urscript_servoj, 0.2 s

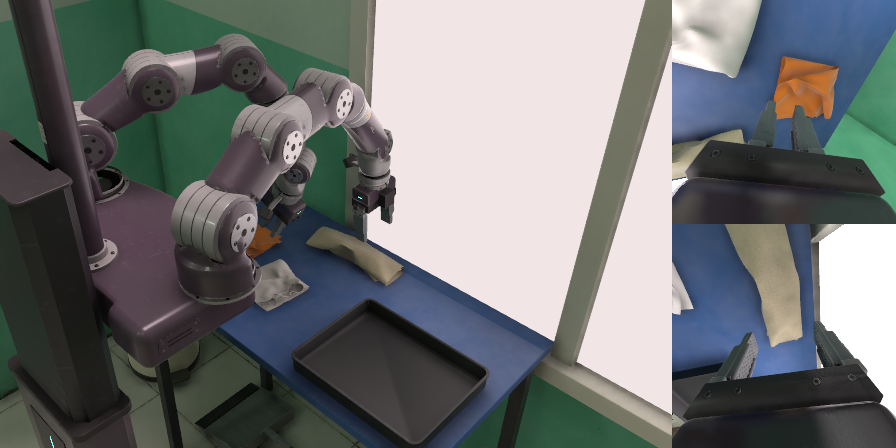R joints -12 61 14 64 -1 37 103, 573 -81 114, 7 0 -100, 100 1 7, 78. L joints -23 57 17 88 -39 36 63, 438 122 80, -3 41 -91, -8 91 41, 24. Torso joints 811. Base. Camera -444 -913 1041, 60 56 -58, 69 -72 1
servoj([-0.2138, 1.0647, 0.2412, 1.1145, -0.0212, 0.6489, 1.7916]) # right
rq_move(42) # right
servoj([-0.3939, 1.0015, 0.2883, 1.5317, -0.6782, 0.6324, 1.0936]) # left
rq_move(189) # left
set_torso([0.811])
set_base([0.000, 0.000, 0.0000])

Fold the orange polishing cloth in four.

servoj([-0.3902, 0.9942, 0.2877, 1.5384, -0.6683, 0.6234, 1.0810]) # left
